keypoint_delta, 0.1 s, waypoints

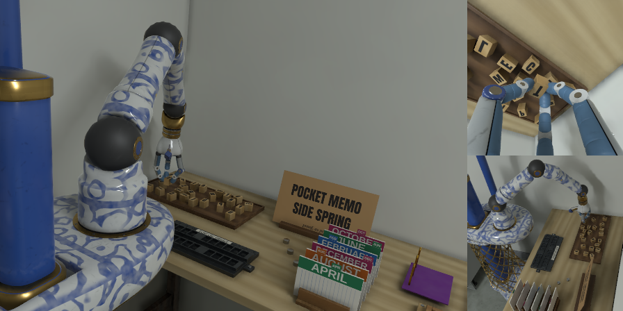R -178 528 1356, -7 100 6, -90 -9 42, 16, tips 0 -27 147, 9 5 147, -9 5 147. Base. Camera 611, 3 30 95, 99 -10 0

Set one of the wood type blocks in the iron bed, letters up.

R548500404491498497517502487t500508497i500495499m500495499 B500500500
